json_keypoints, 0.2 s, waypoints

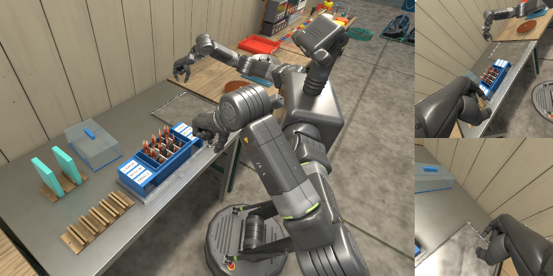R 522 -299 1121, 0 0 -100, 98 -18 0, 14, tips 15 27 124, 15 67 125, 6 44 74, -10 40 66, -21 39 59. L 260 300 1304, 0 0 -100, -65 76 0, 9, tips 15 -30 124, 16 -65 126, 6 -43 74, -10 -40 66, -21 -40 59. Base. Camera 214 760 1753, 10 -73 -68, -98 -21 7
{"right": {"points": [522.1, -299.4, 1241.3, 505.6, -296.0, 1121.3, 539.0, -302.0, 1121.3], "thumb": [14.6, 26.8, 124.0], "index": [15.4, 67.4, 125.2], "middle": [6.2, 44.1, 73.7], "ring": [-10.0, 39.9, 66.0], "little": [-21.0, 39.3, 59.1]}, "left": {"points": [260.3, 299.8, 1424.0, 250.6, 311.1, 1304.0, 269.6, 288.7, 1303.9], "thumb": [14.9, -29.6, 124.3], "index": [15.5, -64.6, 125.8], "middle": [6.4, -43.3, 74.3], "ring": [-9.7, -39.9, 66.1], "little": [-21.4, -39.5, 59.1]}, "base": [0.0, 0.0, 0.000]}

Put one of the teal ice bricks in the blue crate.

{"right": {"points": [522.5, -299.1, 1241.4, 506.0, -295.7, 1121.4, 539.3, -301.7, 1121.4], "thumb": [14.7, 26.7, 124.0], "index": [14.8, 66.7, 125.1], "middle": [6.2, 44.1, 73.8], "ring": [-10.1, 39.8, 66.0], "little": [-20.6, 39.4, 59.1]}, "left": {"points": [260.8, 300.2, 1423.9, 251.0, 311.6, 1303.9, 270.0, 289.1, 1303.8], "thumb": [14.8, -29.6, 124.3], "index": [16.1, -64.8, 125.8], "middle": [6.3, -43.3, 74.5], "ring": [-9.8, -40.6, 65.5], "little": [-21.2, -39.5, 58.5]}, "base": [-0.6, 36.7, -0.081]}
